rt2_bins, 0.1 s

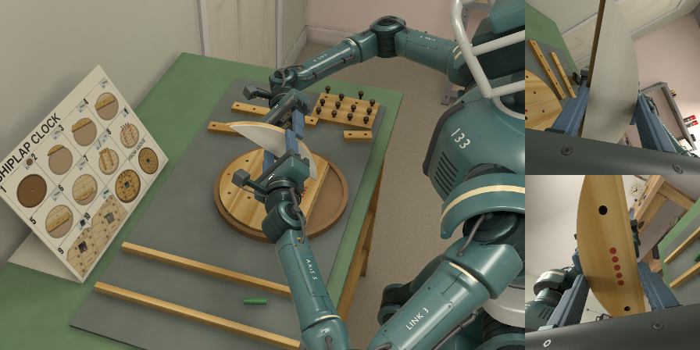R 439 -24 253, -25 97 0, 62 16 -77, 60. L 447 6 270, 26 -97 0, -62 -16 77, 55. Base. Camera 244 915 1054, 19 -71 -68, -97 -24 -1

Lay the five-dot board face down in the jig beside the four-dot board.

0 128 128 128 128 128 128 139 128 128 128 128 128 128 89 128 128 128
